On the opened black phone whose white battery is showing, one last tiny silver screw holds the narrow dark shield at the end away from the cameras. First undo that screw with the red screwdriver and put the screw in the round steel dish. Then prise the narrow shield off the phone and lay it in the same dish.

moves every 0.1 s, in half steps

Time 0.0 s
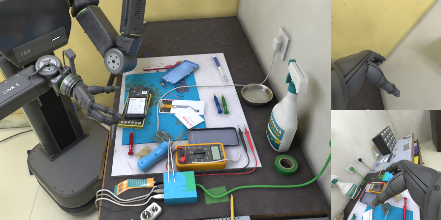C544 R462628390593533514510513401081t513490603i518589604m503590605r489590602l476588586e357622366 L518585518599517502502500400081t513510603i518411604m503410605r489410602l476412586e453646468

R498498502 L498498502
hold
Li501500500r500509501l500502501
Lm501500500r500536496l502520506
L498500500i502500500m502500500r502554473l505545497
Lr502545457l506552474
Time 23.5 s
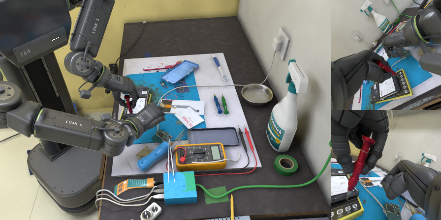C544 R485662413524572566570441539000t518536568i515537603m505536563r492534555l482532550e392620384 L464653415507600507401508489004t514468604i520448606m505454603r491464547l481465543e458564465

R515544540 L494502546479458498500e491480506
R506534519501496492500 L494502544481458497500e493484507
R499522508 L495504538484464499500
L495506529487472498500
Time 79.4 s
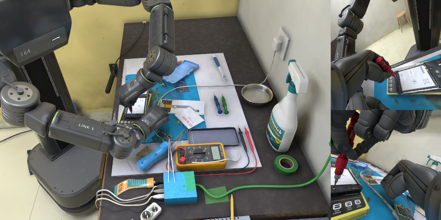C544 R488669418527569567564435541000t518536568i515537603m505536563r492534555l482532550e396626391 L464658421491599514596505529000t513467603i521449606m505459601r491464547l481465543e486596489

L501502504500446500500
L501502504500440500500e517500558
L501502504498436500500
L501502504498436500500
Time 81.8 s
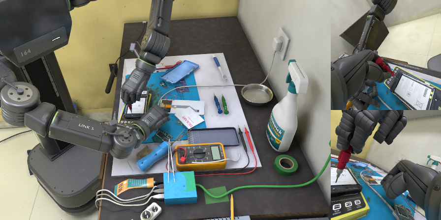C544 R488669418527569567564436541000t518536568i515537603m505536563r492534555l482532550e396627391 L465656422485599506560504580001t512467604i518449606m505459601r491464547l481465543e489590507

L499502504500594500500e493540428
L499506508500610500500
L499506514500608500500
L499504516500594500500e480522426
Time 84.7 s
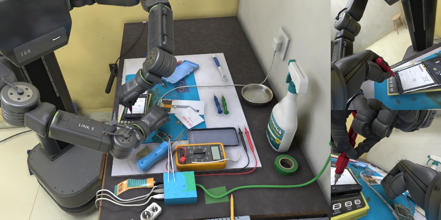C544 R488669418527569567564436541000t518536568i515537603m505536563r492534555l482532550e396626391 L464658421493598516598504519001t512467604i518449606m505459602r491464547l481465543e484594486

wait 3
L500500502
hold
hold
L498498500
hold
hold
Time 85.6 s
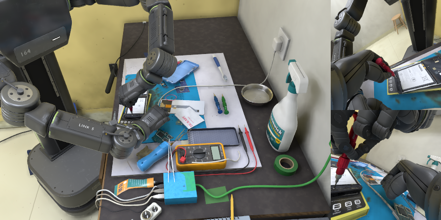C544 R488669418527569567564436541000t518536568i515537603m505536563r492534555l482532550e396626391 L464658421493598516598504519001t512467604i518449606m505459602r491464547l481465543e484594486

hold
L498500500
hold
L498502500500494500500
L498502502500490500500
L498502502500482500500
L498500502500476498500
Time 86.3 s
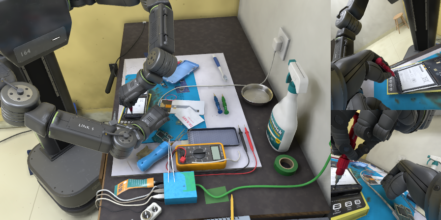C544 R488669418527569567564435541000t518536568i515537603m505536563r492534555l482532550e396626391 L464658421492598516597504523001t512467604i518449606m505459602r491464547l481465543e485595487

L500500502500472498500m500498501
L500500502500470500500
L500500502500470500500
L498500502498470500500
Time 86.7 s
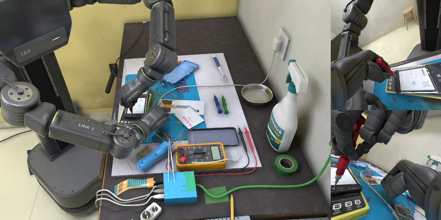C544 R488669418527569567564435541000t518536568i515537603m505536563r492534555l482532550e396626391 L465658421490598515592504538002t512467604i518449606m505457602r491464547l481465543e486594491

L498500502498470500500
L498500502500470500500
L498500502500474500500
L498500500500478500500
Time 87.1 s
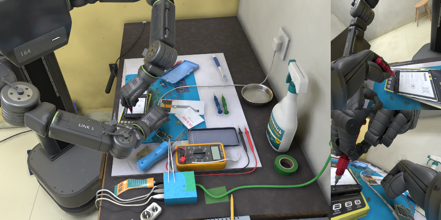C544 R488669418527569567564436541000t518536568i515537603m505536563r492534555l482532550e396626391 L465658421488598513585504552002t512467604i518449606m505457602r491464547l481465543e488593496

hold
hold
hold
hold
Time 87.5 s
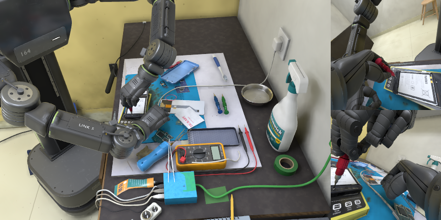C544 R488669418527569567564436541000t518536568i515537603m505536563r492534555l482532550e396626391 L465658421487598512582504557002t512467604i518449606m505457602r491464547l481465543e488593497

L498500500500496500500
L498500502500490500500
L498500502500484500500
L498500502500478500500
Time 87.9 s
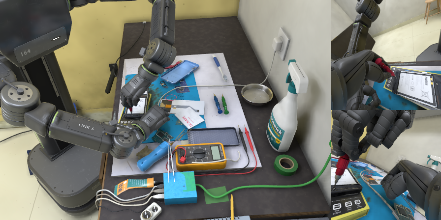C544 R488669418527569567564436541000t518536568i515537603m505536563r492534555l482532550e396626391 L465658421486598511579504561002t512467604i518449606m505457602r491464547l481465543e488593499

L498500502500474500500
L498500502500472500500
L498500502500472498500
L498500502500472498500
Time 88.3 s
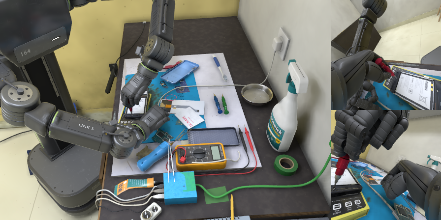C544 R488669418527569567564436541000t518536568i515537603m505536563r492534555l482532550e396626391 L465658422485598509568504573002t512467604i518449606m505457602r491464547l481465543e489592502

L498500500500472500500
L498500500500472500500
L498500502500472500500t506483493i499517493m500501500
L498500502500472500500
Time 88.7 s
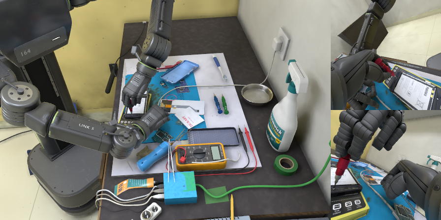C544 R488669418526569567564436541000t518536568i515537603m505536563r492534555l482532550e396627391 L465658422484598507556504583001t512467604i519449606m505457602r491464547l481465543e489590505

L496500503500472500500e502496520
L496500503500472500500
L498500502500472500500m500502498
L498500502500472500500
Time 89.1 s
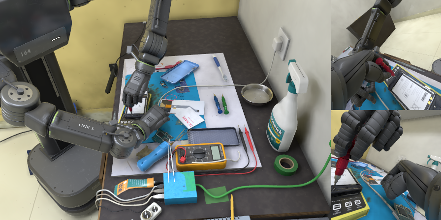C544 R488669418526569567564436541000t518536568i515537603m505536563r492534555l482532550e396627391 L465658422483598504543504590000t511467603i520449606m505458602r491464547l481465543e489588508

L498500500500472500500
L498500502500472500500
L496500503500476500500e497484505
L496500503500482500500
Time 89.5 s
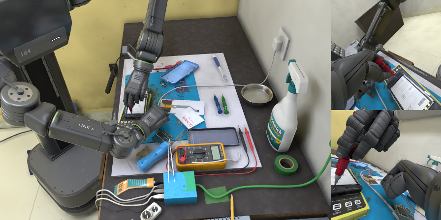C544 R488669418526569567564436541000t518536568i515537603m505536563r492534555l482532550e396627391 L465658422482598501529504596000t511467603i520449606m505458601r491464547l481465543e488584509

hold
L498500500500494500500
hold
Lt508484493
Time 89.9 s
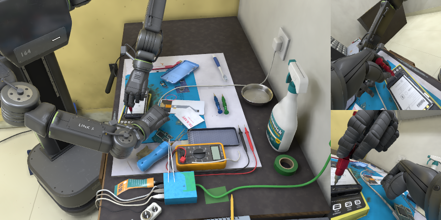C544 R488669418526569567564436541000t518536568i515537603m505536563r492534555l482532550e396627391 L465658422482598501526504597000t511467603i520449606m505458601r491464547l481465543e488583510

hold
hold
hold
L496500501500496498500e502506500
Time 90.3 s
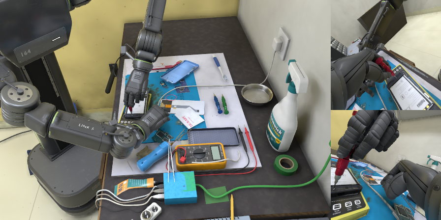C544 R488669418527569567564436541000t518536568i515537603m505536563r492534555l482532550e396627391 L465658422482598501526504597000t512466603i520449606m505458601r491464547l481465543e488583510

L496500501500490498500e500498502
L496500501500480500500e498490500
L498500502500474500500e496482499
L498500500500468500500e493472495
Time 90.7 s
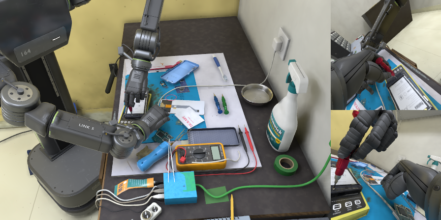C544 R488669418527569567564436541000t518536568i515537603m505536563r492534555l482532550e396627391 L465658422482598499516504599000t512466603i521449606m505458601r491464547l481465543e488582510

L498500502500468500500e490466490
L496500503500468500500e492476491
L494500503500468500500t509484493i496518492e498494500
L494500503500466500500e506522511
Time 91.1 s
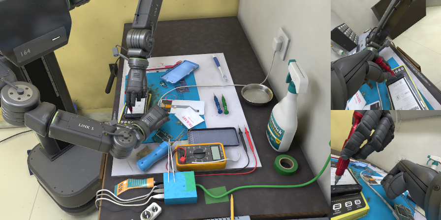C544 R488669418527569567564435541000t518536568i515537603m505536563r492534555l482532550e396626391 L465658422483598496501504600000t512467603i520449606m505458601r491464547l481465543e487578510

L496500501500466500500e514546522
L498500500500466500500
L498500502500466500500t503483493
L498500502500466498500
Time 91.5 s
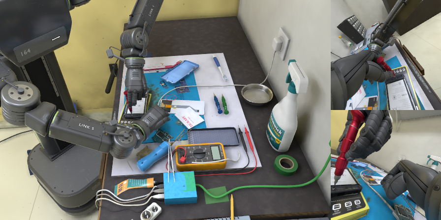C544 R488669418526569567564436541000t518536568i515537603m505536563r492534555l482532550e396626391 L464658422484598493480504598001t517468604i516448606m504459601r491464547l481465543e489584513

L498500502500466498500
L498500500500466500500t500483493i501518493
L498500500500466500500
L496500501500466500500
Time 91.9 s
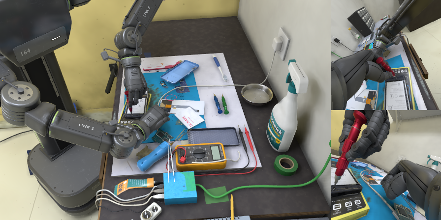C544 R488669418526569567564436541000t518536568i515537603m505536563r492534555l482532550e396626391 L465658423486598490463504593001t514468604i520449606m505459601r491464547l481465543e490588514

L496500503500466500500
L496500503500466500500
L496500501500468500500
L496500501500472500500
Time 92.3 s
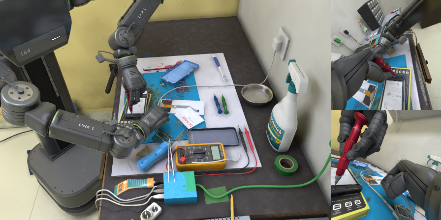C544 R488669418526569567564436541000t518536568i515537603m505536563r492534555l482532550e396626391 L464658423487598488446504584000t512467604i520449606m505459601r491464547l481465543e490590512

L496500501500478500500
hold
hold
hold
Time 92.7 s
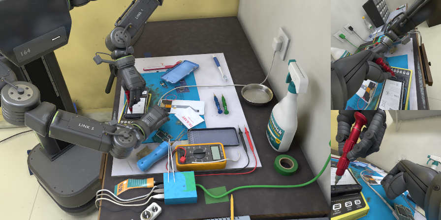C544 R488669418527569567564436541000t518536568i515537603m505536563r492534555l482532550e396626391 L464658423488598487440504580000t512467604i520449606m505459601r491464547l481465543e490591511

Lt506483493
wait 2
L498500500500492498500
L498500500500484498500
L496500501500474500500
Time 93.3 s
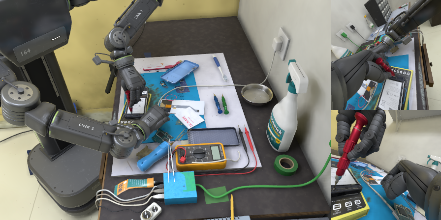C544 R488669418527569567564436541000t518536568i515537603m505536563r492534555l482532550e396626391 L464658423489598486436504577000t512467604i520449606m505459601r491464547l481465543e490592510

L496500501500468500500
L494500501500462500500e495502462
L496500501500458500500
L494500501500458500500e491490453
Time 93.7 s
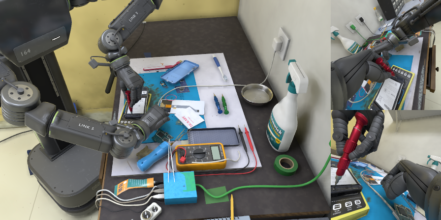C544 R488669418527569567564436541000t518536568i515537603m505536563r492534555l482532550e396626391 L464658423492598484422504562000t512467604i520449606m505459601r491464547l481465543e489592506

L496500501500458500500t507483493e486480446
L494500501500458498500e483468442
L496500501502458498500e481464440
L496500501502458500500e477464439
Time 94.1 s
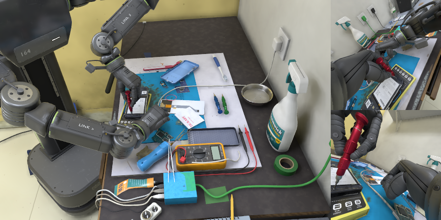C544 R488669418526569567564436541000t518536568i515537603m505536563r492534555l482532550e396627391 L464658423496598483410504543000t513467604i520449606m505459601r491464547l481465543e487588498

L496500501502458500500e475460442
L496500501500458500500e466450437
L496500501500458500500e462448438
L496500501500456498500e458446437
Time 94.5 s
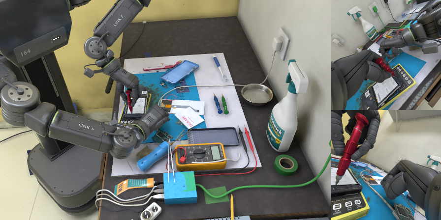C544 R488669418526569567564436541000t518536568i515537603m505536563r492534555l482532550e396627391 L464658423500598482402503521000t513467604i520449606m505459601r491464547l481465543e483581488

L496500501500456498500e454452437
L496500501502456500500e455456443
L496500499502458500500e456464447
L496500499500458500500t508484493e456470451
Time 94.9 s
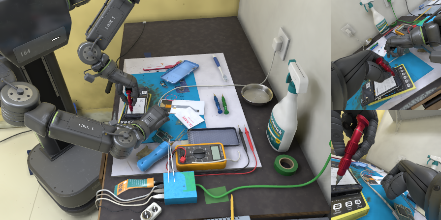C544 R488669418527569567564435541000t518536568i515537603m505536563r492534555l482532550e396627391 L463658423504598483400504498000t513467604i520449606m505459601r491464547l481465543e476573479

L496500499500458500500e459474455
L498500500500458500500e460478459
L496500501500458500500e463482462
L496500501500458500500e463486462
